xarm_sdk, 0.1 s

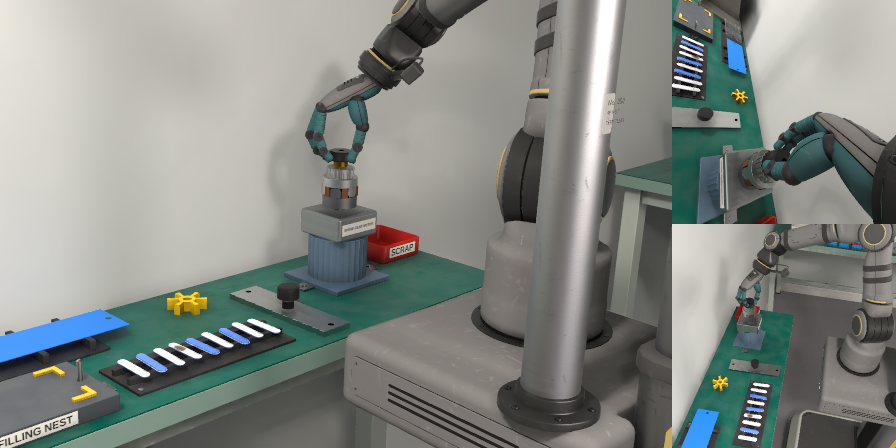R 464 -74 988, -1 -1 -100, 71 70 -1, 21, tips 19 22 104, 20 53 104, 5 58 104. Base. Camera -483 821 1264, 70 -66 -28, -68 -73 3
arm.set_servo_cartesian([464.5, -74.5, 987.6, -179.3, 0.2, 134.6])
arm.set_gripper_position(223)
arm.move_thumb(18.6, 21.7, 104.2)
arm.move_index(19.6, 52.6, 104.3)
arm.move_middle(5.3, 58.1, 103.9)
base.move(0.0, 0.0, 0.0)

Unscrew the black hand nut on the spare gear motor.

arm.set_servo_cartesian([466.9, -77.9, 987.3, -179.9, -0.1, 170.1])
arm.set_gripper_position(64)
arm.move_thumb(12.7, 40.9, 98.1)
arm.move_index(19.4, 50.7, 103.5)
arm.move_middle(5.3, 52.9, 102.6)
base.move(0.2, 0.1, 0.0)
